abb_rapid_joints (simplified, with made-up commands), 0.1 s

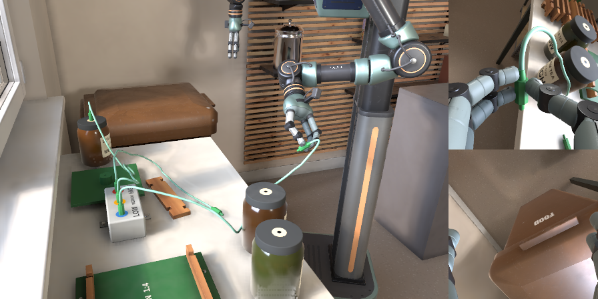R joints -51 146 112 118 -23 -58, 428 -368 254, 0 0 -100, 0 100 0, 126, tips 0 -75 146, 12 74 147, -12 74 147. L joints -44 4 127 -52 -101 -134, 130 437 188, -21 82 -54, 76 48 43, 6, tips 0 10 142, 12 -12 144, -12 -14 145. Torso joints 881. Base. Camera 184 1397 604, 15 -89 -42, -99 -16 1
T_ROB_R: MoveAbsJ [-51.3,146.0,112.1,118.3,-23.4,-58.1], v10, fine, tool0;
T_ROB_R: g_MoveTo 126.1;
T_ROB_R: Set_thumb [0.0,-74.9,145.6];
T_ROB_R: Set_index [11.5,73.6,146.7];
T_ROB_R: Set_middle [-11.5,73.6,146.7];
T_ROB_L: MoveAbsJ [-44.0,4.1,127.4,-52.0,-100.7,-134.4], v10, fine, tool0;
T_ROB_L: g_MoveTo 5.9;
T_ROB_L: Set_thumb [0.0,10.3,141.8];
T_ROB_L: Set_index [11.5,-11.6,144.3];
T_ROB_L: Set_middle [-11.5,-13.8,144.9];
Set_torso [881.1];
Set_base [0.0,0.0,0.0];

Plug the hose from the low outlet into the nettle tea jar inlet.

T_ROB_R: MoveAbsJ [-51.2,145.9,112.2,118.1,-23.4,-58.1], v10, fine, tool0;
T_ROB_L: MoveAbsJ [-44.0,4.0,127.4,-52.2,-100.7,-134.4], v20, fine, tool0;
T_ROB_L: g_MoveTo 0.2;
T_ROB_L: Set_thumb [0.0,-14.6,126.2];
T_ROB_L: Set_index [11.5,9.3,134.0];
T_ROB_L: Set_middle [-11.5,10.0,133.5];
Set_base [0.3,0.2,-0.1];
